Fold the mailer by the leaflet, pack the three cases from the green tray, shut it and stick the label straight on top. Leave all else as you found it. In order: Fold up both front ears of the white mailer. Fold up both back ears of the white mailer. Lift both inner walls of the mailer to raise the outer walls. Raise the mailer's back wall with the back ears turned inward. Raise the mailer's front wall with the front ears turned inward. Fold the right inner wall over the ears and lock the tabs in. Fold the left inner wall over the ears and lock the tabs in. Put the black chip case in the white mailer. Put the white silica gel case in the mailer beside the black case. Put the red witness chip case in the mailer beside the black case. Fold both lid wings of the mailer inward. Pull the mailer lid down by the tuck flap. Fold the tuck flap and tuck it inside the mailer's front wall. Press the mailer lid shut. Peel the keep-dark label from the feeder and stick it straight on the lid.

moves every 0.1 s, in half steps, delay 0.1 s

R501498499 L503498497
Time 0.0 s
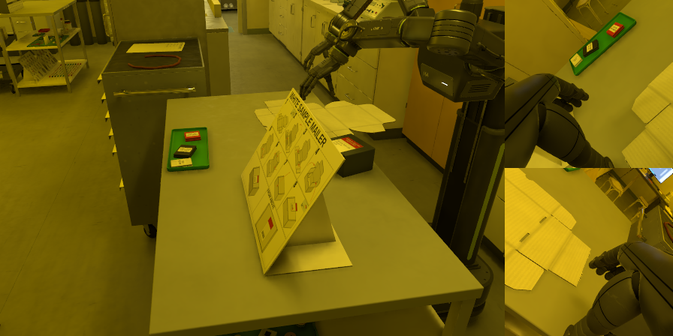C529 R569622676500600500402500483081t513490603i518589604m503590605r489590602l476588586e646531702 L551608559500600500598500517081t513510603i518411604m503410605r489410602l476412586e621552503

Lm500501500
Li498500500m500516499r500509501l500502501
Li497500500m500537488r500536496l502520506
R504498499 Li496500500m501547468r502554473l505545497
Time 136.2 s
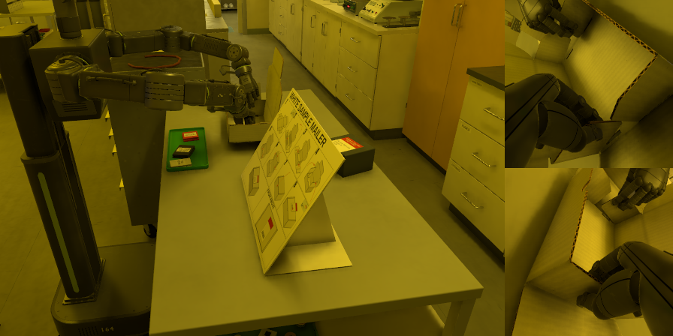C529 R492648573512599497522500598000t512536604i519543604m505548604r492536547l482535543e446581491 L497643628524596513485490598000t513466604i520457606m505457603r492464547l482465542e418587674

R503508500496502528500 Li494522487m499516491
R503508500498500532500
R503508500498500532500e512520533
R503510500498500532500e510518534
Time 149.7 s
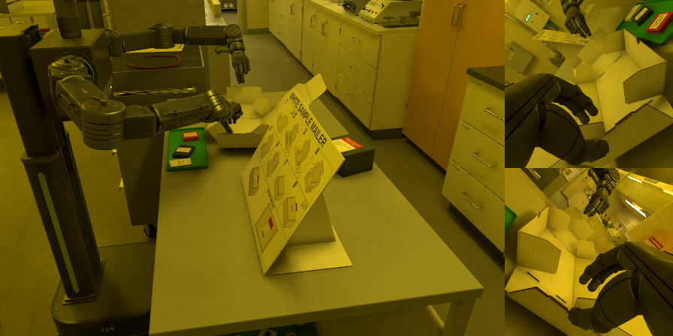C529 R483628542524590537511459591028t513519604i520560606m506560605r492534555l482533550e418588457 L488624649519595476491526596028t513481604i520440605m505441605r492466555l482467550e407587685

L495506532
R499500490 L498502510499500499500
R499500499
hold
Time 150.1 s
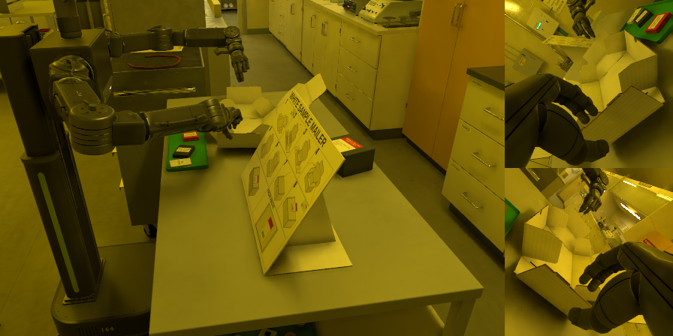C529 R483628536525589539511457590028t513519604i520560606m506560605r492534555l482533550e413589454 L487625656521594471492531595028t513481604i520440605m505441605r492466555l482467550e406590686

L496498498
hold
R498502513t500502500i500498500m500498500e513498507 L493500481t500499500i500499500
R500508538499500501500t500509498i499495499m500495498r500500499l500500499e525498515 L490500449506498500500t501491498i500503500m500504499r500500499l500500499
R500520550497500500500t500503500i500498500m500498500r500501500l500499500e533502521 L489510433507498502500t500498500i500501500m500501500r499500500l500501500
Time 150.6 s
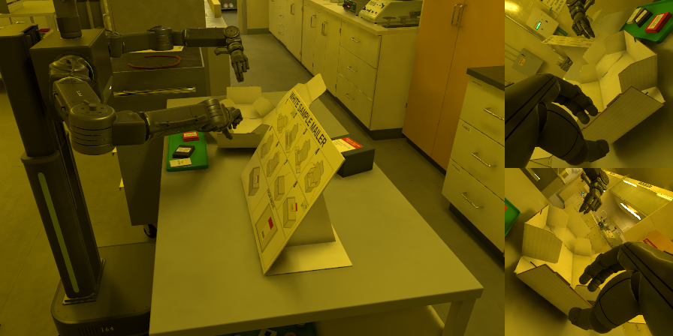C529 R483629536525589539511457590027t513519604i520559605m506559605r492534555l482533550e413589454 L487625655521594472492530595028t513481604i520440605m505441605r492466555l482467550e405589686

R499532542497500500500t500499500m500501500r500500501e529508519 L490528446t500494499i500502500m500502500r499500500l500500499
R499542528i500502500m500502501r500500501 L494546470t501486496i499507498m500507498r500500498l500500498
R498546521i500501500 L496556484t500503501i500501501m500500501r501500500l500500501
R498538516l500501500 L497548491i500499501l500500501
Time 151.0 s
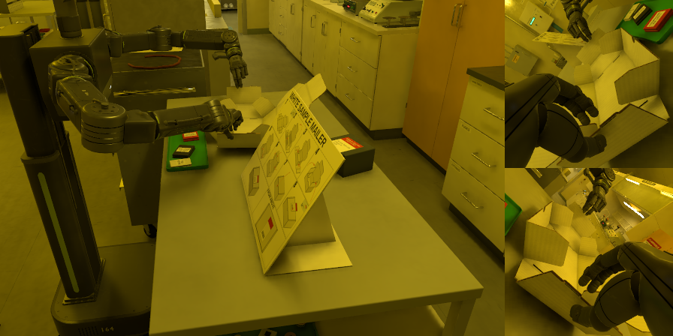C529 R483634544524589538511459590023t513522604i520557605m506558605r492534556l482532550e418590457 L486629646520595475491527596017t513473603i520443605m505444604r491466555l482467549e404590687

R498524510
L497510500
hold
hold
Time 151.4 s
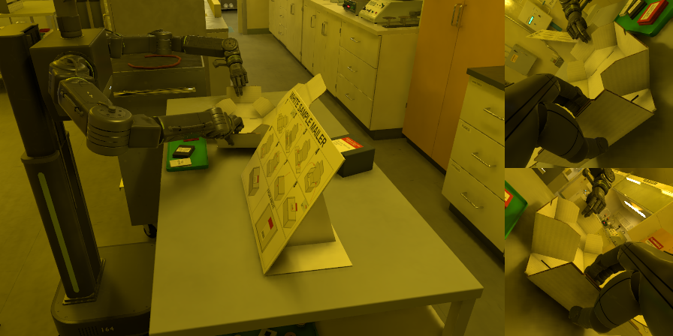C529 R484639546524589538511459590025t513521604i520558605m506558605r492534556l482533550e420592459 L486635645520595475491528596024t513479605i520442606m505443606r492466555l482467550e404593686

hold
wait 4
R497498500t500504500i500495500m500495500 Lt500493500i500506500m500506500
hold
Ri500495500m500495500 Lt500493500i500506500m500506500
